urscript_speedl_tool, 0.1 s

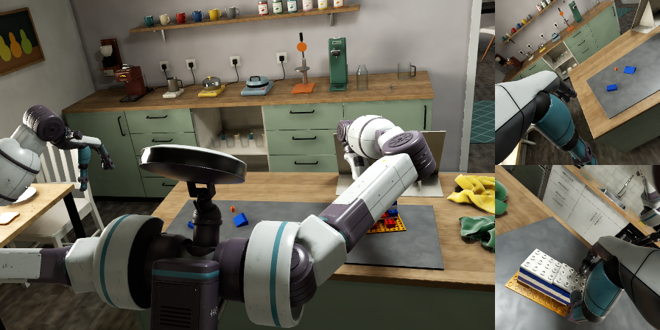R 316 855 1430, 0 100 1, -4 1 -100, 25, tips 24 27 134, 25 88 135, 9 56 79. L -558 567 1275, 0 100 0, -29 0 -96, 119, tips 21 14 152, 30 -130 154, 6 -130 154. Base. Camera 962, -5 42 90, 99 13 0

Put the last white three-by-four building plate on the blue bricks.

speedl(in_tool([-0.001, 0.001, 0.022, 0.00, 0.00, 0.00]), a=5) # right
rq_move(235) # right
set_thumb([0.000, 0.000, 0.000]) # right
set_index([0.000, 0.000, 0.000]) # right
set_middle([0.000, 0.000, 0.000]) # right
speedl(in_tool([0.000, 0.000, 0.000, 0.00, 0.00, 0.00]), a=5) # left
rq_move(0) # left
set_thumb([0.000, 0.000, 0.000]) # left
set_index([0.000, 0.000, 0.000]) # left
set_middle([0.000, 0.000, 0.000]) # left
set_base([0.000, 0.000, 0.00])
